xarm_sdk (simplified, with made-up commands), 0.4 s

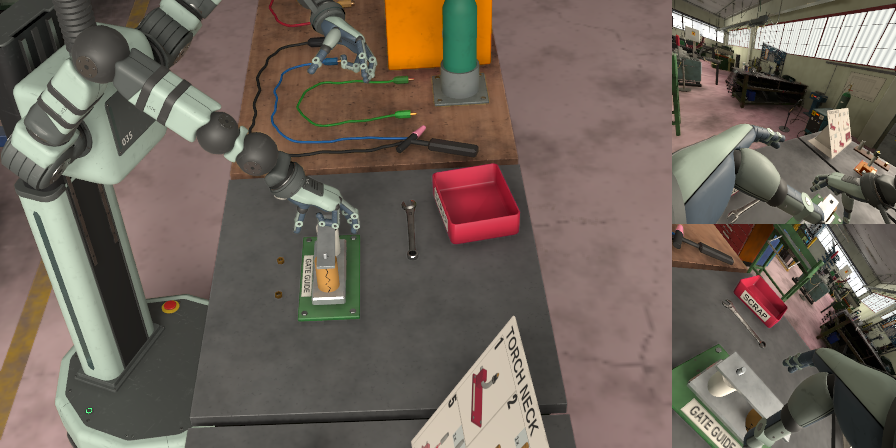R 591 -113 125, 0 0 -100, 91 41 0, 81, tips 13 -11 103, 20 89 104, 5 89 105, -8 34 56. L 549 76 319, 11 -90 -43, -99 -12 1, 81, tips 13 11 103, 20 -89 104, 5 -89 105, -9 -33 56. Base. Camera 1237 -1260 1247, -36 67 -65, 91 41 -8
right.set_servo_cartesian([591.1, -113.2, 124.5, -179.8, -0.3, 114.3])
right.set_gripper_position(850)
right.move_thumb(12.7, -10.7, 103.1)
right.move_index(19.7, 88.7, 104.5)
right.move_middle(5.1, 89.3, 105.5)
right.move_ring(-8.4, 33.6, 55.5)
left.set_servo_cartesian([548.8, 76.4, 318.6, 178.5, -64.5, -81.6])
left.set_gripper_position(850)
left.move_thumb(12.6, 10.6, 103.2)
left.move_index(19.7, -88.9, 104.3)
left.move_middle(5.3, -89.4, 105.3)
left.move_ring(-8.7, -33.4, 55.9)
base.move(0.0, 0.0, 0.0)

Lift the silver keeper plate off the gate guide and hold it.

right.set_servo_cartesian([591.2, -113.3, 115.4, -179.8, -0.3, 114.3])
right.set_gripper_position(599)
right.move_thumb(12.8, 7.7, 104.6)
right.move_index(19.6, 74.2, 105.5)
right.move_middle(5.0, 73.8, 105.4)
right.move_ring(-8.9, 34.3, 55.3)
left.set_servo_cartesian([548.7, 76.4, 318.7, 178.7, -64.5, -81.7])
left.move_thumb(12.6, 10.3, 103.3)
left.move_index(19.2, -89.0, 104.3)
left.move_middle(4.8, -89.5, 105.3)
left.move_ring(-8.7, -33.4, 55.8)
base.move(-0.1, 0.0, 0.0)
